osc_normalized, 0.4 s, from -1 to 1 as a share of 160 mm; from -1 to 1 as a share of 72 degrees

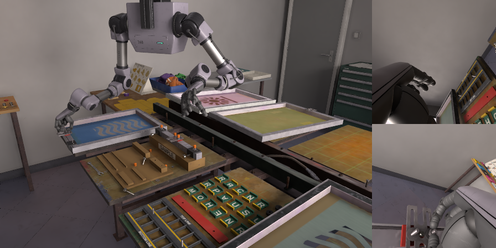R 374 -404 40, -1 1 -100, 46 -89 -1, 1, tips 15 34 108, 22 56 110, 5 44 64, -12 41 57, -27 38 53. L 427 414 282, 42 53 -74, -90 36 -26, 96, tips 15 12 123, 26 -105 124, 5 -106 125, -16 -106 122, -40 -102 103. Base. Camera 1434 855 668, -84 -40 -36, -43 90 0

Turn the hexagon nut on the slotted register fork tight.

[0.016, 0.001, -0.001, -0.001, 0.007, 0.671, 0.91, 0.000, 0.002, 0.000, 0.001, 0.021, 0.000, 0.000, -0.006, 0.031, 0.000, -0.009, 0.029, 0.001, -0.009, 0.023, 0.000, 0.000, 0.000, 0.000, 0.000, 0.000, -1.00, 0.000, 0.000, 0.000, 0.000, 0.000, 0.000, 0.000, 0.000, 0.000, 0.000, 0.000, 0.000, 0.000, 0.000, 0.000, 0.000, 0.000, 0.000]
